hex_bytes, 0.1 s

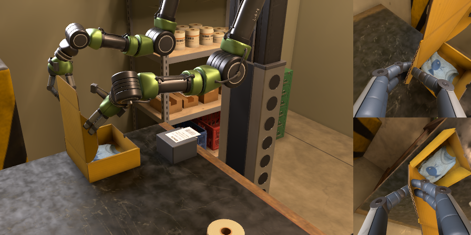R -421 541 1269, 1 96 -26, 100 -3 -8, 0, tips 0 -7 142, 12 5 143, -12 9 144. L -268 541 1037, -67 74 11, 24 7 97, 0, tips 0 6 141, 12 -6 143, -12 -10 145. Base. Camera 1612, 0 44 90, 100 0 0

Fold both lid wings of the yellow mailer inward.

80381A8018277F58A6FFF80080080080080080080080080080181C80084B7F978AFFF800800800800800800800800800800800800
